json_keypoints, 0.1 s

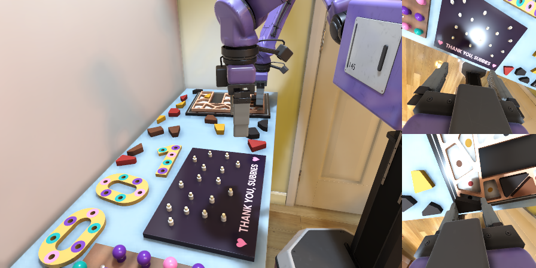R 324 -360 68, 0 1 -100, -19 -98 -1, 54. L 460 166 234, 0 0 -100, 0 -100 0, 94. Base. Camera 505 656 473, 7 -87 -49, -100 -5 -6
{"right": {"points": [323.9, -360.7, 187.7, 331.4, -323.4, 68.0, 317.2, -396.2, 67.4]}, "left": {"points": [460.2, 166.1, 353.6, 460.2, 109.1, 233.6, 460.2, 223.1, 233.5]}, "base": [0.0, 0.0, 0.000]}

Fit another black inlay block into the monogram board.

{"right": {"points": [321.8, -366.5, 179.6, 327.1, -334.9, 59.5, 317.0, -398.4, 59.6]}, "left": {"points": [460.8, 166.9, 353.1, 460.8, 109.8, 233.2, 460.7, 223.8, 233.1]}, "base": [0.1, 0.0, 0.000]}
